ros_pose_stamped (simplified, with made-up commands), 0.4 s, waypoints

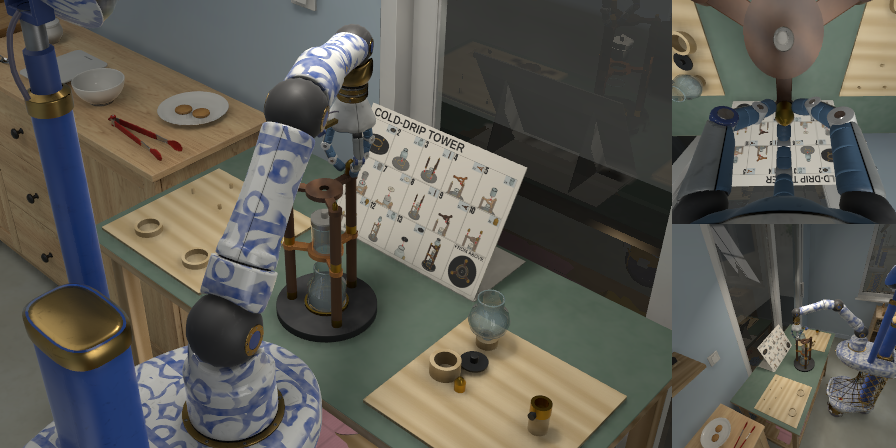R 566 225 318, -1 1 -100, 50 86 1, 22, tips 0 -19 146, 17 9 146, -17 10 146. Base. Camera -554 -838 1256, 58 58 -57, 70 -72 -1
pose: {position: {x: 0.5657, y: 0.2248, z: 0.3177}, orientation: {x: -0.260, y: -0.965, z: -0.006, w: 0.006}}
gripper: {position: 0.0223}
thumb: {thumb_x: 0.0000, thumb_y: -0.0189, thumb_z: 0.1461}
index: {index_x: 0.0167, index_y: 0.0093, index_z: 0.1462}
middle: {middle_x: -0.0168, middle_y: 0.0096, middle_z: 0.1462}
base: {forward: 0.0000, left: 0.0000, turn_left: 0.000}

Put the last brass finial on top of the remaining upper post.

pose: {position: {x: 0.5640, y: 0.2175, z: 0.3493}, orientation: {x: -0.260, y: -0.965, z: -0.006, w: 0.006}}
gripper: {position: 0.0334}
thumb: {thumb_x: 0.0000, thumb_y: -0.0236, thumb_z: 0.1461}
index: {index_x: 0.0219, index_y: 0.0126, index_z: 0.1464}
middle: {middle_x: -0.0207, middle_y: 0.0123, middle_z: 0.1461}
